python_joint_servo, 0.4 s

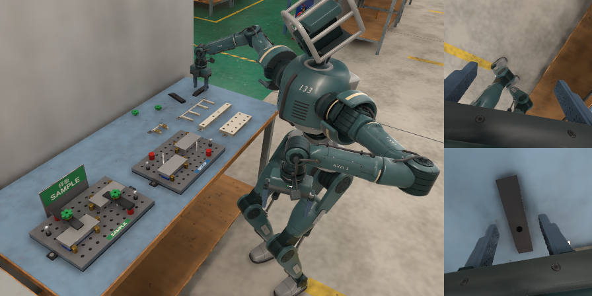R joints 76 109 -105 71 -76 65 -75, 157 -727 30, 0 0 -100, -54 84 0, 58. L joints 116 77 -107 117 99 -95 86, 373 349 195, 0 0 -100, 72 -70 0, 110. Torso joints 387. Base. Camera 895 896 941, -39 -70 -60, -89 45 5
right.servo_j([1.329, 1.910, -1.830, 1.239, -1.320, 1.139, -1.307])
right.gripper.move(0.058)
left.servo_j([2.024, 1.342, -1.872, 2.050, 1.728, -1.652, 1.497])
left.gripper.move(0.110)
torso.move(0.387)
base.move(0.000, 0.000, 0.000)

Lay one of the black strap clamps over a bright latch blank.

right.servo_j([1.329, 1.889, -1.875, 1.221, -1.295, 1.100, -1.317])
right.gripper.move(0.038)
